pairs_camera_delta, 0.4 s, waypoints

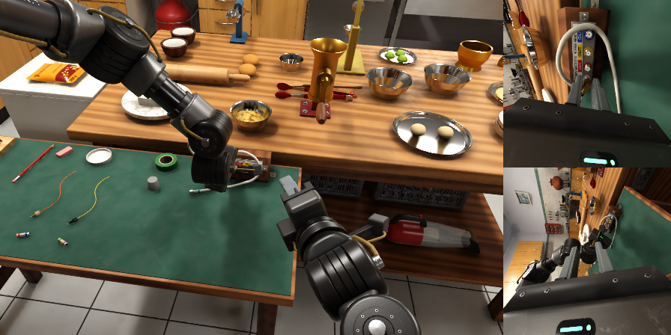R 65 41 607, -21 -43 88, 36 80 48, 30. L -62 0 965, 10 0 100, -29 96 3, 18. Camera 683, 2 -76 -65

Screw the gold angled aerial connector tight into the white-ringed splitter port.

R: position x=-1 y=+0 z=+0 | L: position x=-1 y=+0 z=+0 rotation rx=-4.9 ry=+0.2 rz=-53.4 grip=-1
